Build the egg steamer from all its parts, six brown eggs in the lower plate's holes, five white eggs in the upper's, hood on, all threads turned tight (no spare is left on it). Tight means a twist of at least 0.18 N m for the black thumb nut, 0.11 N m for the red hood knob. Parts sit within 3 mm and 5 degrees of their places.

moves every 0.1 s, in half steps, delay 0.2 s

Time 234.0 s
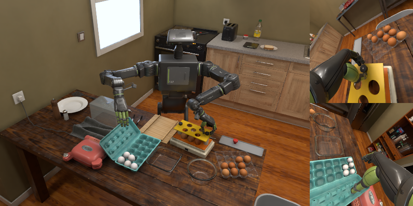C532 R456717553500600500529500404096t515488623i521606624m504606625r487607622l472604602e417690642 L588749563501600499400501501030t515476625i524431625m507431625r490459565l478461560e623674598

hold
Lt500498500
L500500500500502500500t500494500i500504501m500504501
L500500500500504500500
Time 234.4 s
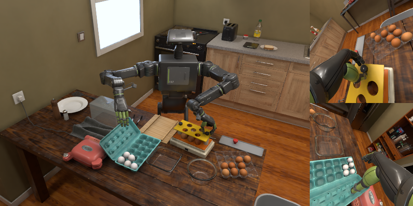C532 R456717553500600500529500404096t515488623i521606624m504606625r487607622l472604602e417690642 L588749563501600499400501499029t515476625i524431625m507431625r490459565l478461560e622674598

L503498501500504500500t500497500i500505500m500505500
L505498502500504500500t501500500i500507500m500506500
L505498502500504500500i500502499m500506499
L503498501500506500500m500506499
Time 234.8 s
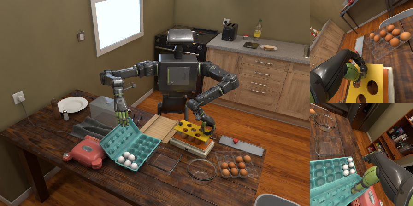C532 R456717553500600500529500404096t515488623i521606624m504606625r487607622l472604602e417690642 L588749563501600499400502502022t515474625i524436626m507437626r490459565l478461560e623674598

L501498502500506500500t500491498i499503499m500501499l501500499
L501498502500504500500t501485496i499507498m499503498r500500498l501499498
L501498502500518500500t500486497i499506499r500500497l501500497
L503498503498540501500t500486497i499507498m500505498l501500497e515484507
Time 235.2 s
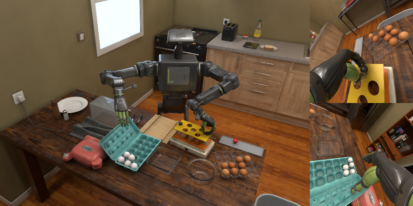C532 R456717553500600500529500404096t515488623i521606624m504606625r487607622l472604602e417690642 L588749563502600500400502506021t515473625i524437626m506438626r490459565l479461559e623674599

L503498503499564503500t500486497i499508498r500500497l501500497
L503498503501586502500t500486496r500500497
L503500503500600500500t500485496m500506498l500500498e562478532
L503500501500602500500t500484495i498509497m499507497r500500497l500500498
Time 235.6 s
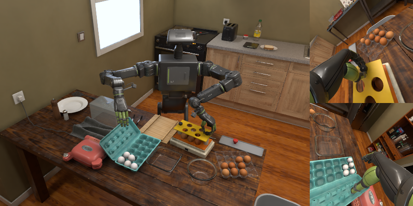C532 R456717553500600500529500404096t515488623i521606624m504606625r487607622l472604602e417689642 L588749562500600499413501549020t515472625i524437626m507438625r490459561l479461556e630670602

L503500501500602500500t501483495i498510497l500500498e575488546
L501500504501604502500t501482495m500508497r500499497l500499498e582504554
L501500504501604502500l500499498e584518560
L501502504501606502500r500499498
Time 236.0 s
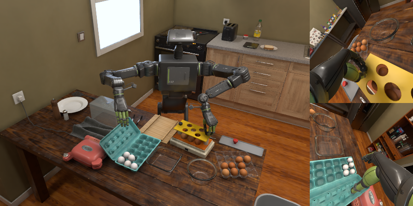C532 R456717553500600500529500404096t515488623i521606624m504606625r487607622l472604602e417690642 L588749562500600499471501596019t515471624i524437626m506438625r490460558l479461553e646668612

L499502504500594500500r500499499l500499499
L500502506501576502500
L500502506503566501500e507478514
L500502506503560501500t501484495i498511497m499509496r499499499l500499499
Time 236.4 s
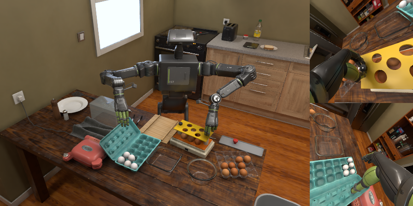C532 R456717553500600500529500404096t515488623i521606624m504606625r487607622l472604602e417690642 L588749562500600499539501592019t515470624i524436626m507437626r490458557l478459552e657669622

L500502506501552502500
L500502506501546502500e504512501
L499502504503544501500e515546501
L499502504503544501500e517564500
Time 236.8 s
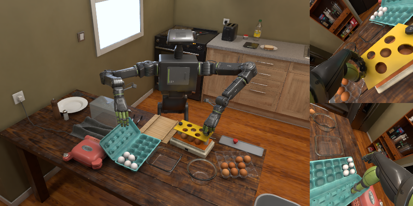C532 R456717553500600500529500404096t515488623i521606624m504606625r487607622l472604602e417690642 L588749562499600499575501566018t513470624i524437626m505437625r490458556l478458551e657666623

L499502504503552501500t504484495r500499500e515576499
L500502506503564501500e502586489
L500500506503576501500
L500502506503588501500
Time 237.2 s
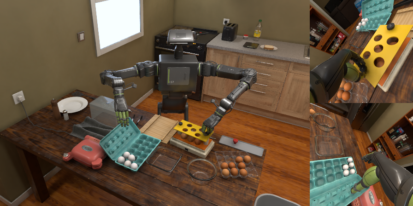C532 R456717553500600500529500404096t515488623i521606624m504606625r487607622l472604602e417690642 L588749562499600499593501536018t513471624i524437626m505437625r490457556l478458551e660681622

L498502507503598501500
L500500506503604501500
L501500508502606499500
L501500508502606499500e412508442
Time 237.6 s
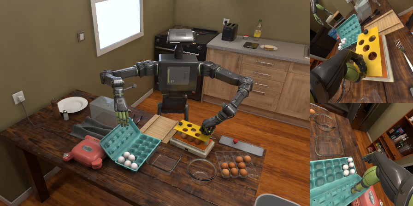C532 R456717553500600500529500404096t515488623i521606624m504606625r487607622l472604602e417689642 L588749562499600500595501468018t514471624i524438626m505438625r490457556l478458551e650689612

L501500508502602499500e410494447
L502500506502586499500e420492458
L502500506502566499500
L504500505502540499500
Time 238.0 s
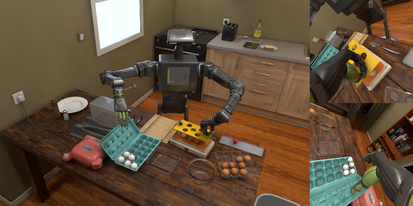C532 R455717553500600500529500404096t515488623i521606624m504606625r487607622l472604602e417689642 L587749562500600500550501413019t514472624i524439625m505439625r490457556l478458551e633688602

hold
Lt503481495m501506498
hold
Lt503485496i498507498m500505498
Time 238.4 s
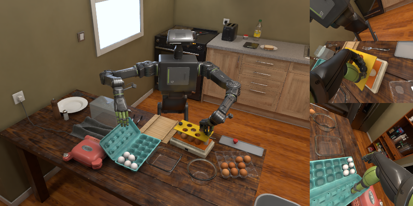C532 R456717553500600500529500404096t515488623i521606624m504606625r487607622l472604602e417690642 L587749563500600501533501406019t514473624i524439625m506439625r490457556l478458551e629688600

L502500506501498497500t501494499i499503499m500502499
L502500506501496497500t500501500i500499500m499500500
L502500506502494499500t500503500i500497500m500497500
L503500503501490502500t501504500i500495500m500495500
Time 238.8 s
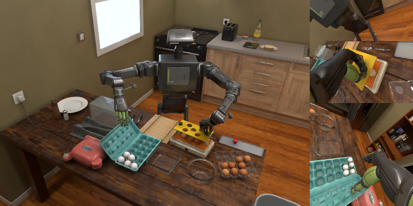C532 R456717553500600500529500404096t515488623i521606624m504606625r487607622l472604602e417690642 L587749563501600501534501406021t513474625i524438626m506438625r490457556l478458551e629688600

L503500501501472502500t502504500i500492500m500493500r500500503l500501501
L500498500498448501500t502502500i500494500m500494500r500502506l501502505e538500517
L501498502498420501500t501499500i500497500m500497500r500501504l501502504
L501496502498398501500m501499500r500502506l501501506e584496547
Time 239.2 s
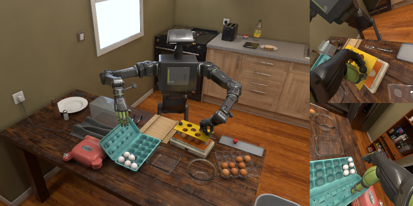C532 R456717553500600500529500404096t515488623i521606624m504606625r487607622l472604602e417690642 L587750563500600501553501415032t515478625i524431626m506432625r490457559l478459552e634689602

L503498503500386500500t500498500
L503496501501386502500r500502503l500500504e583486562
L501498502501392502500r500500502
L501496502498402501500r500500502
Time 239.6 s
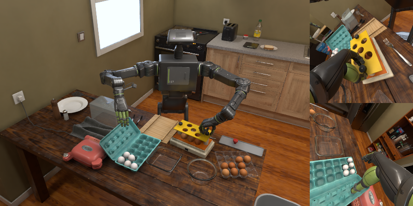C532 R456717553500600500529500404096t515488623i521606624m504606625r487607622l472604602e417689642 L588750563500600501598500479031t515476625i524430625m506431625r490459564l479460558e652687614

L499498503498412501500e538462542
L499498503499428503500
L500498500500438500500
L502498499500442500500
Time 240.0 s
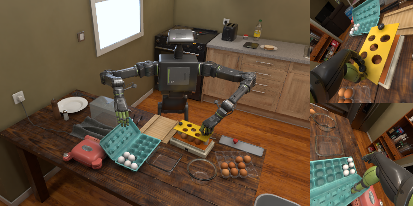C532 R456717553500600500529500404096t515488623i521606624m504606625r487607622l472604602e417690642 L588750563500600500588501547030t515476625i524430625m507431625r490460566l478460559e660680623

L501498502500444500500
L501498504500442500500e503508503
L499498503500440500500e507538502
L502498499500440500500e503540497
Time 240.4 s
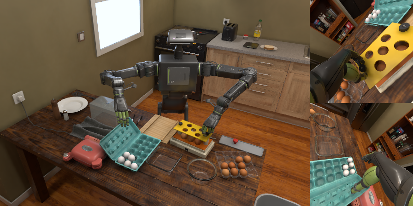C532 R456717553500600500529500404096t515488623i521606624m504606625r487607622l472604602e417690642 L587750563500600500566500575030t515476625i524430625m507431625r490460566l478460559e661676624

L504496499498434501500
L502498499498422501500
L500498500500410500500
L500496500500398500500e441504440
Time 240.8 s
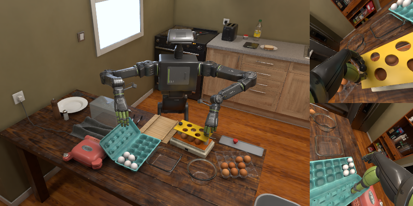C532 R456717553500600500529500404096t515488623i521606624m504606625r487607622l472604602e417689642 L588750562500600500521500598030t515476625i524430625m507431625r490460566l478460559e659683622

Re501504497 L501496502500390500500
L503498501499386498500
L503500503501386497500e411512438
Re501502497 L501496504502384499500e405478444
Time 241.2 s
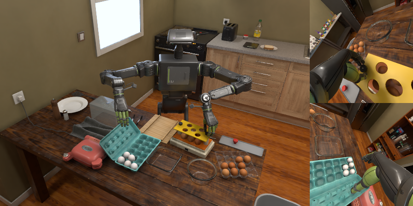C532 R456717553500600500529500404096t515488623i521606624m504606625r487607622l472604602e417690642 L588750562500600499445501583030t515476625i524430625m507431625r490460566l478460559e645686609

L499498504502386499500e401448454
L501496504501404497500e415440468
L503496503501426497500e437454482
L503494501500456500500
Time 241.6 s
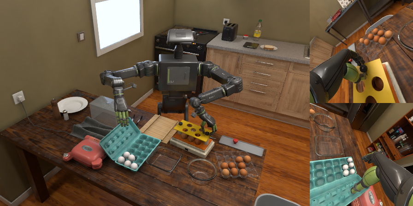C532 R456717553500600500529500404096t515488623i521606624m504606625r487607622l472604602e417691642 L588750563501600500402501519030t515476625i524430625m507431625r490460566l478460559e627678599

Le486494496
hold
hold
L501500502500502500500t500494500i500505500m500504500
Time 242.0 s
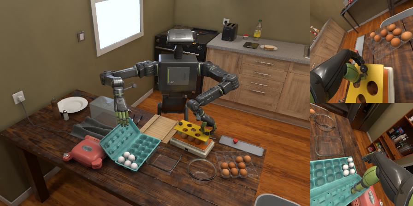C532 R456717553500600500529500404096t515488623i521606624m504606625r487607622l472604602e417690642 L588749563501600500400501500030t515476625i524430625m507431625r490460566l478460559e623675598

L501500502500504500500
L501500502500506500500t500497500i500506500m500504500
Lt500501500i500506500m500505501
L505498502500504500500i500501499m500504500
